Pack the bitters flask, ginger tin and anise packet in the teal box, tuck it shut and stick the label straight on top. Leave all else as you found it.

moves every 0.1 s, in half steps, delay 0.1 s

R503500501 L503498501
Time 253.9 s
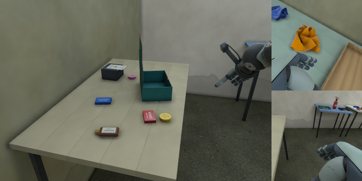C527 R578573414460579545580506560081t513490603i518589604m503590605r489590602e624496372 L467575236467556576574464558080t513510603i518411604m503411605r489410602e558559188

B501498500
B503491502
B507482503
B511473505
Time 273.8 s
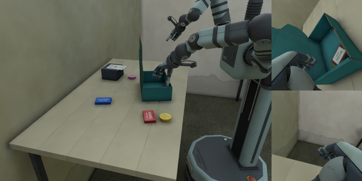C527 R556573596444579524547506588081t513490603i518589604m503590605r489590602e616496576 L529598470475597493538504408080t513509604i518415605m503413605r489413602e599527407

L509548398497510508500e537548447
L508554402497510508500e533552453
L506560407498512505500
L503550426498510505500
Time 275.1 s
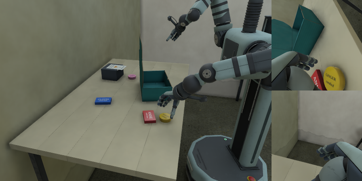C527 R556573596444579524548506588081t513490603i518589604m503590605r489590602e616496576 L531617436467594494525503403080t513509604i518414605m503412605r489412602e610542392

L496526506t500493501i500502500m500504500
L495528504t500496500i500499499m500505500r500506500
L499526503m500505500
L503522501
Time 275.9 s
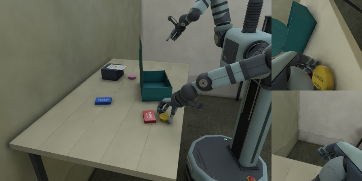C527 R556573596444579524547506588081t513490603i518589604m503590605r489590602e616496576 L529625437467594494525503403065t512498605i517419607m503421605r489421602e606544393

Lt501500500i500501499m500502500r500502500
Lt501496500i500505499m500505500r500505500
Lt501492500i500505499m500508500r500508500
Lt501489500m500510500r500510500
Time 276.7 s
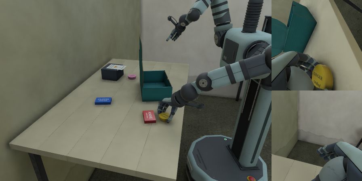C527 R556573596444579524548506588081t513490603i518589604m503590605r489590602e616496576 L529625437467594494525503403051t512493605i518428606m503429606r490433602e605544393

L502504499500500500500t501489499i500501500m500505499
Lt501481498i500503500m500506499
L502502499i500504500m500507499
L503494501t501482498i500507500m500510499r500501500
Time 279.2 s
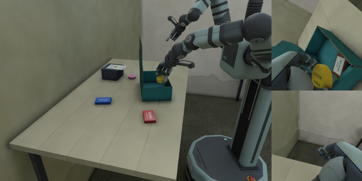C527 R556573596444579524548506588081t513490603i518589604m503590605r489590602e616496576 L530597483472596499516503401047t512490604i518430605m504430606r489435602e593525414

L505500616500512496500
L506504614502510495500
L505512599502510495500
L503522583500508496500
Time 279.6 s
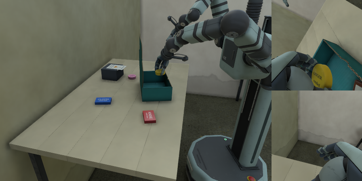C527 R556574596444579524548506588081t513490603i518589604m503590605r489590602e617496576 L531598508476597501508503400047t512490604i518430605m503430606r489436602e583525431

L503536557501506497500
L503548533
L501560513500502500500
L503564503
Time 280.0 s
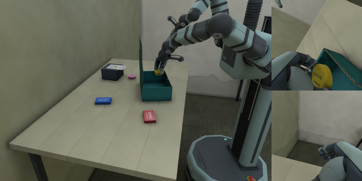C527 R556574596444579524548506588081t513490603i518589604m503590605r489590602e617496576 L532607522479598502503503400047t512490604i518430605m503430606r489436602e575531443

L504562499e477542503
L503556497
L502542499
L500530500
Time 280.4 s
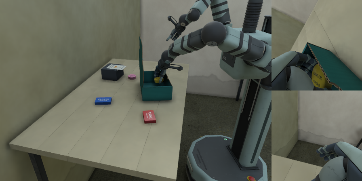C527 R556573596444579524548506588081t513490603i518589604m503590605r489590602e616496576 L532618522479598503503503400047t512490604i518430605m503430606r489436602e572537443

L502516499
L502510499t500487499i499505500m501508499
Lt500496500i500502500m500503500r500501500
Lt500501500i500499500m500499500r500499500
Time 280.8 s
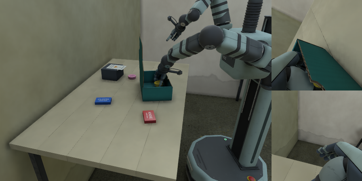C527 R556574596444579524548506588081t513490603i518589604m503590605r489590602e616496576 L532623522479598503503503400048t512490605i518430605m503430606r489436602e571539444

hold
Li500499500m500499500r500498500
Lt500501500i500499500m500499500r500498500
Lt500502500i500497500m500497500r500496500
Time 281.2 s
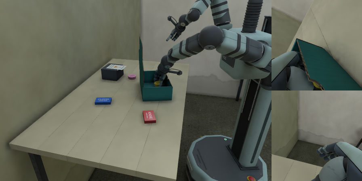C527 R556574596444579524548506588081t513490603i518589604m503590605r489590602e616496576 L532623522479598502503503400051t512492605i518429605m503428606r489435602e571539444

Lt500507500i500494500m500493500r500492500
Li500494500m500494499r500489500
hold
Lt501501500i500499500m500498499
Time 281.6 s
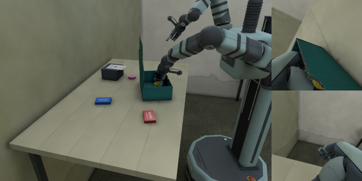C527 R556574596444579524548506588081t513490603i518589604m503590605r489590602e616496576 L532623522479598502503503400062t512498605i518423606m503423606r489427602e571539444

hold
Lm500501500
Lm500501500
hold
Lm500501500
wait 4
L503490497
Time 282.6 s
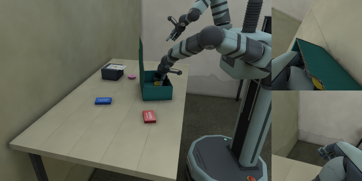C527 R556574596444579524548506588081t513490603i518589604m503590605r489590602e616496576 L532623522479598502503503400064t513499605i518422606m503422605r489422602e571539444

L503478497
L502458499
L502442499
L503426497500498500500
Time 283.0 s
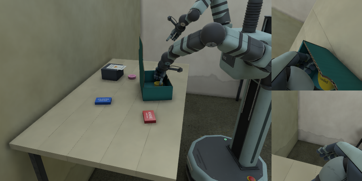C527 R556574596444579524548506588081t513490603i518589604m503590605r489590602e616496576 L532617522479598502503503400064t513499605i518422606m503422605r489422602e572537443

L503420490500494500500t500502500i500498500m500498500r500497500
L501428476500488500500t500506500i500495500m500494500r500494500
L500446461501484502500
L500466446499476503500e526482457
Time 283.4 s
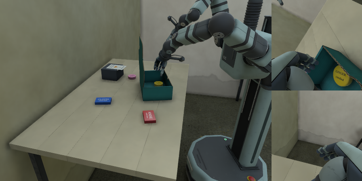C527 R556574596444579524548506588081t513490603i518589604m503590605r489590602e616496576 L532602518479598501509503400072t513503605i518418606m503419605r489418602e577527440

L499482434499468503500
L499490427499466503500
L498496423497464503500
L498496423497464503500
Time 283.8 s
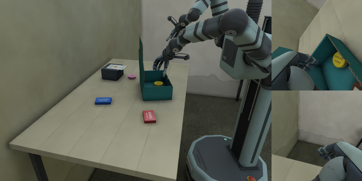C527 R556573596444579524548506588081t513490603i518589604m503590605r489590602e617496576 L531599502477597494534503406075t513505605i518417605m503417605r489416602e585523428

L498496423499464503500
L499496423499464503500
L499496423497462503500
L496498426497462503500
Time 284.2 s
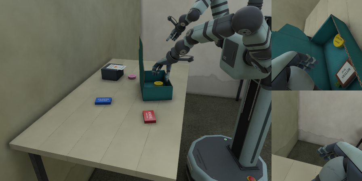C527 R556573596444579524548506588081t513490603i518589604m503590605r489590602e616496576 L530598488477597488555503416075t513505605i518417605m503417605r489416602e590522422

L495500427497464503500e518502474
L492504430499464503500
L489508434499464503500
L485516439496464501500
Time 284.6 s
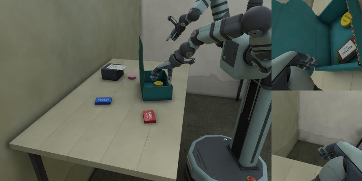C527 R556573596444579524548506588081t513490603i518589604m503590605r489590602e616496576 L528599472479596482575503434075t513505605i518417605m503417605r489416602e595521416

L482520443496464501500
L479524448496464501500
L476528449496464501500
L472532451496464501500
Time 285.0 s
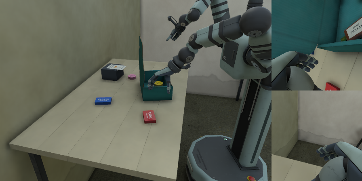C527 R556573596444579524548506588081t513490603i518589604m503590605r489590602e616496576 L523604459485595474591503459075t513505605i518417605m503417605r489416602e593522417

L471534454496462501500
L469532454496462501500
L470532456496464501500
L468530457496466501500
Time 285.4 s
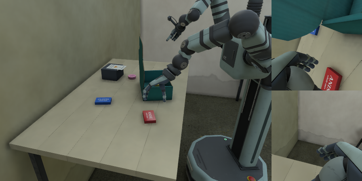C527 R556573596444579524548506588081t513490603i518589604m503590605r489590602e616496576 L517611450492595469598503482075t513505605i518417605m503417605r489416602e588524421

L469528461496468501500
L476520471496474501500
L484512483498482501500
L494504491
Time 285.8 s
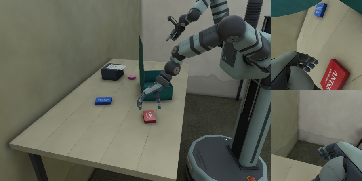C527 R556574596444579524548506588081t513490603i518589604m503590605r489590602e616496576 L511616442498594466600503503075t513505605i518417605m503417605r489416602e581529427

hold
hold
hold
L500508500t500499500i499501500m500502500r500502500e493514499
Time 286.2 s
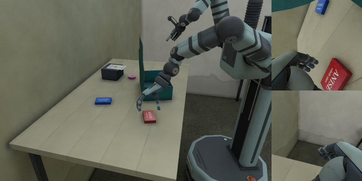C527 R556573596444579524548506588081t513490603i518589604m503590605r489590602e616496576 L511617442499594466600503505075t513505605i518417605m503417605r489416602e580529428

L499520498500498500500t500495500i499504500m500505500r500505500
L500528496i500504500m500505500
L500528496t500496500i500504500m500505500r500505500
L501524497i500501500m500501500
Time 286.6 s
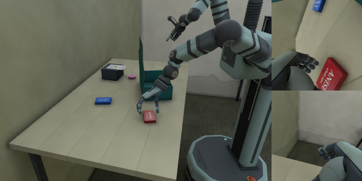C527 R556574596444579524548506588081t513490603i518589604m503590605r489590602e616496576 L510621441499594466600503506066t513500605i518421606m503421605r489421602e579532428

L502520499t500495500i500502500m500502500
L503516501t500499500i500501500
L503510501t500499500m500501500
Lt500493500i500504500m500503500
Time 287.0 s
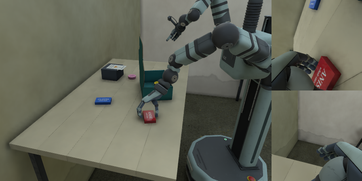C527 R556573596444579524548506588081t513490603i518589604m503590605r489590602e616496576 L510625441499594466600503506061t513497605i517423606m503423605r489423602e577535428

Lt500486500i500507500m500505500
Lt501487500i500507500r500506500
Lt502483498i500510499m500507499r500508500
L500496500i500510499m500507499r500508500
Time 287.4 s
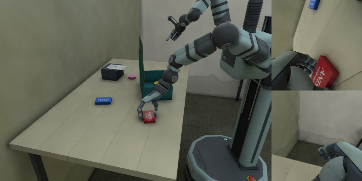C527 R556573596444579524548506588081t513490603i518589604m503590605r489590602e616496576 L510625441499594466600503506049t512489605i517428605m503428605r489427602e577535428

L502488499t502485497i500511499m500508499r500507500
L502474499t501484497i500511499m500508499
L502456499r500502500
L503450501t500483497
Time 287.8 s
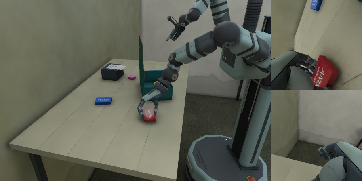C527 R556574596444579524548506588081t513490603i518589604m503590605r489590602e616496576 L510622441499594466600503506046t513489604i518430605m503430605r489433602e578534428

L503456501
L503472501
L500486500
hold
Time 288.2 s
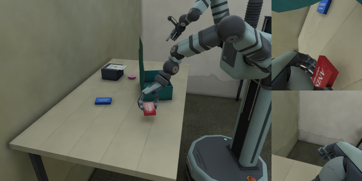C527 R556573596444579524548506588081t513490603i518589604m503590605r489590602e616496576 L511615441499594466600503506046t513489604i518430605m503430605r489433602e581529428

hold
Lt499483497r501501500
R502498499500498500500 L507494506500502500500
R499498498502492499500 L513488516500504500500
R497498497506484498500 L527474535501510502500
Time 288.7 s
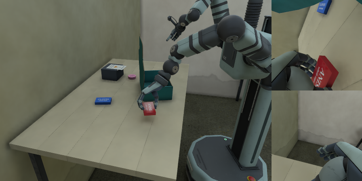C527 R556573596444579524547506588081t513490603i518589604m503590605r489590602e617496576 L511614441499594466600503505046t512489604i518430605m503430605r490433602e581528428

R495498493507476497500e499502513 L544460556503516501500e520474496
R492496490509468494500e497506525 L554452571504520500500
R492496490510466494500e497508531 L556452581504524499500
R490496491510464494500e497510531 L552458587504526499500
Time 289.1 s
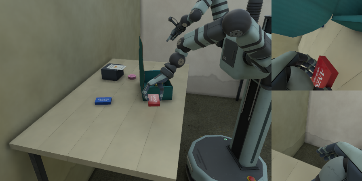C527 R554573594443580519532501595081t513490603i518589604m503590605r489590602e617496579 L518607452495595468600504495046t512489604i518430605m503430605r490433602e585523427

R487498490510464494500e499512535 L548466593506526498500
R487496490510464494500e498514538 L539476598506528498500
R489496489512464493500e498516539 L530482602506530498500
R489496489511464496500e500516543 L517488603506532498500
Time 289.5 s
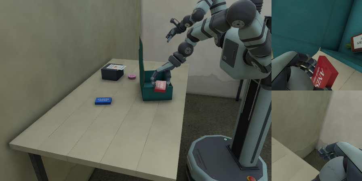C527 R552573592443582510506492599081t513490603i518589604m503590605r489590602e618498586 L528600471490596472597503475046t512489604i518430605m503430605r490433602e589517432

R489498489511464496500e501520545 L499492601507532497500
R487496488510464494500e501522547 L480496596507532497500
R487496488510464494500e502526549 L463500592506532498500
R487496488510464494500e503528551 L458508583506530498500
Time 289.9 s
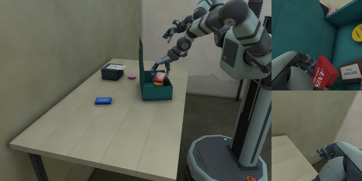C527 R549572589446584502480484597081t513490603i518589604m503590605r489590602e618502596 L528598493486597479589503454046t512489604i518430605m503430605r490433602e585517440

R489496487510464494500e503532551 L463518569506524498500
R490496487510464494500e504538552 L472532548504518499500
R490494487511464496500e504542554 L483546528503510501500
R489494487511462496500e505544552 L494556511503506501500
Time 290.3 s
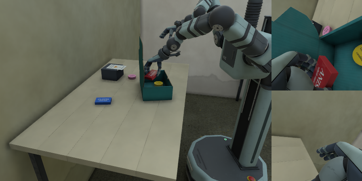C527 R546572587450587495454479586081t513490603i518589604m503590605r489590602e619509606 L520602508485598485579502439046t512489604i518430605m503430605r490433602e579523447

R489494487510462494500e508546548 L499562503
R488494485510464494500e505546545 L501560497
R488496485511464496500e503546540 L503554497
R489496487513464495500e503544535 L501544497
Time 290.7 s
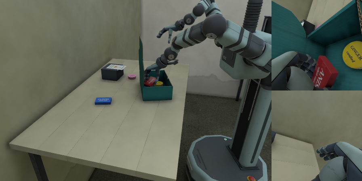C527 R543571584456589489432475569081t513490603i518589604m503590605r489590602e621518617 L519615510484598486577503437046t512489604i518430605m503430605r490433602e574531449

R489494487512464493500e504544531 L502532499
R488494485510464494500 L504520499
R490496485510464494500e495544526 L504510499
R490496485512464493500e486546525 L501506497t500491499i500505500m500503500r500501500
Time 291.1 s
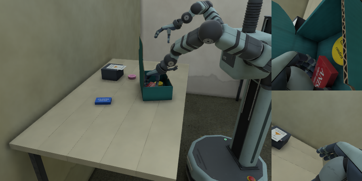C527 R540570582464592486416474547081t513490603i518589604m503590605r489590602e622527624 L519623510484598486577503437046t512489604i518430605m503430605r490433602e572535450

R488496485512464493500e484542519 L501504497t501500500i499500500m500501500r500500501
R486496486511462496500e489538515 Lt500501500i500499500m500499500r500499500
R486494486511464496500e489528511
R489494487510464494500 Lt499500500i500499500m500499500r500498500
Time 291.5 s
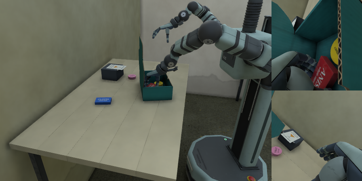C527 R538570579472595485405476521081t513490603i518589604m503590605r489590602e620536628 L519623510484598486577504437049t512491604i517429605m503429605r490433602e571536450

R488496485510464494500 Lt500501500i500499500m500499500r500497500
R487496484511464496500 Lt500502500i500497500m500497500r500495500
R487496484512464497500
R489496483510464498500 Lt500503500i500499500m500499500r500496500
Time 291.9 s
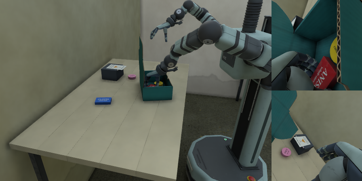C527 R535569577480597486402479494081t513490603i518589604m503590605r489590602e618538628 L519624510484598486577503437052t512492604i518427605m503427605r490430602e571536450

R489496483509464501500 Lt501502500i500501500m500501500r500498500
R487496484510464503500
R486496482509464505500
R487496479509462505500
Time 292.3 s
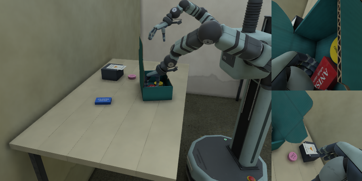C527 R532569574484598489408481467081t513490603i518589604m503590605r489590602e616537627 L519623510484598486577503437055t512494604i518427605m503427605r490426602e571536450

R487496479507462508500
R486496480507464508500
R486498480507464508500
R487498479506464509500
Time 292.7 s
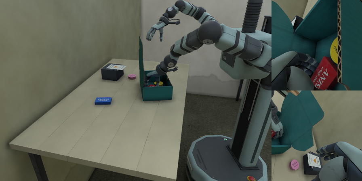C527 R529568570482598490421480442081t513490603i518589604m503590605r489590602e613536626 L519623510484598486577503437055t512494604i518427605m503427605r490426602e571536450

R487498479504464509500
R486498480504464509500
R485498478502464510500
R485498478502464510500
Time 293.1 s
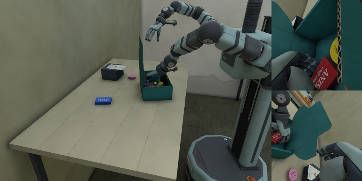C527 R525568566479597488441478423081t513490603i518589604m503590605r489590602e609535624 L519623510484598486577503437055t512494604i518427605m503427605r490426602e571536450

R485500478500464511500
R485500478500464511500
R484498481500464511500
R484498481500464511500
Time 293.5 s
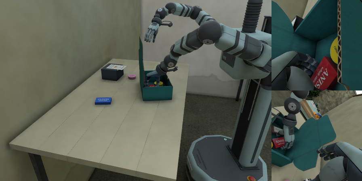C527 R521568561475595482468474409081t513490603i518589604m503590605r489590602e602534619 L519623510484598486577503437055t512494604i518427605m503427605r490426602e571536450

R485500478498464512500
R485500478498464512500
R484500481500464511500
R483498479500464511500
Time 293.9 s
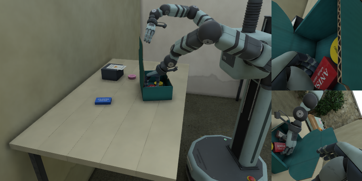C527 R517569557474593475492472404081t513490603i518589604m503590605r489590602e597533616 L519623510484598486577503437055t512494604i518427605m503427605r490426602e571536450

R483498479498464512500
R483500479498462512500
R483500479500464511500
R485500478500464511500
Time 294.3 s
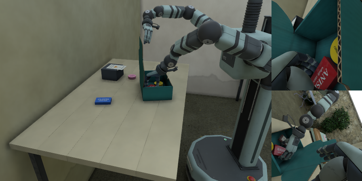C527 R513569553474591467521472406081t513490603i518589604m503590605r489590602e588533608 L519623510484598486577503437055t512494604i518427605m503427605r490426602e571536450

R485498478500464511500
R487498484499472509500
R496498491500486504500
hold
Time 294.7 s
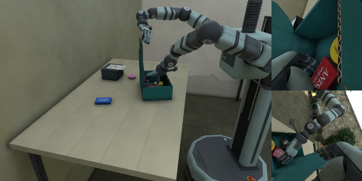C527 R509569549477589461545474415081t513490603i518589604m503590605r489590602e580534598 L519624510484598486577503437055t512494604i518427605m503427605r490426602e571536450

R504498500
hold
R498498494501494502500
R490498485500480506500
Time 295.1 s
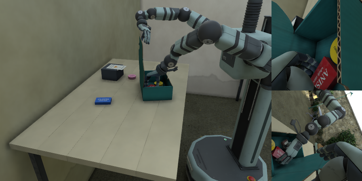C527 R509569549477589460546474415081t513490603i518589604m503590605r489590602e579534598 L519623510484598486577503437055t512494604i518427605m503427605r490426602e571536450

R488500481499474509500
R492502486500480506500
R499500492501488504500
R503498497
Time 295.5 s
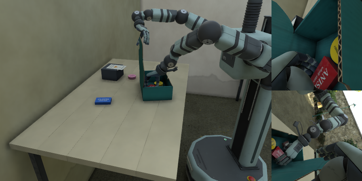C527 R507569546479588457559476423081t513490603i518589604m503590605r489590602e574537590 L518624510484598486577503437055t512494604i518427605m503427605r490426602e571536450

hold
hold
hold
hold
hold
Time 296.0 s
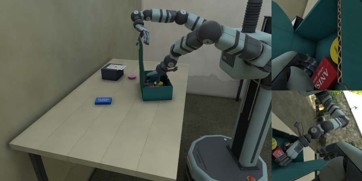C527 R507569546480588457561477424081t513490603i518589604m503590605r489590602e573538589 L519623510484598486577503437055t512494604i518427605m503427605r490426602e571536450

R507496495
hold
hold
hold
L501490497
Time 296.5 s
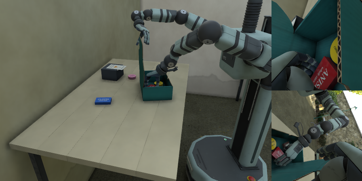C527 R507569545480588457561477424081t513490603i518589604m503590605r489590602e573537589 L519623510484598486577503437055t512494604i518427605m503427605r490426602e571536450

L502476499
L502452499
L504432499
L509418494500502500500
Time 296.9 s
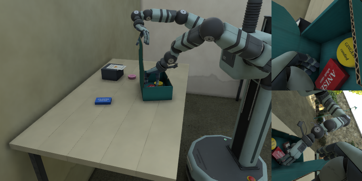C527 R507569545480588457561477424081t513490603i518589604m503590605r489590602e573537589 L519617510484598486577503437055t512494604i518427605m503427605r490426602e573533450

L517414489500506500500t500501500i500499500m500499500r500499500
L530424477499514503500t500505500i500495500m500496500r500496500
L543438468500522504500t500508500i500492500m500492500r500492500
L556452456500528506500t500510500i500491500m500490500r500490500
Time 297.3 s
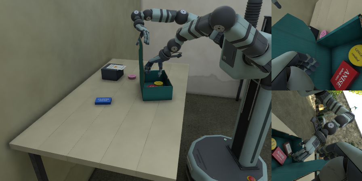C527 R507569546480588457561477424081t513490603i518589604m503590605r489590602e573537589 L523601507482597487572504431060t512497604i518424605m503424605r490424602e580522444

L562464451501534508500t500511499i500490499m500489500r500490500e544492405
L558470451503536507500t501509499i500492499m500491500r500491500
L545470452503538507500
L529468454503538507500
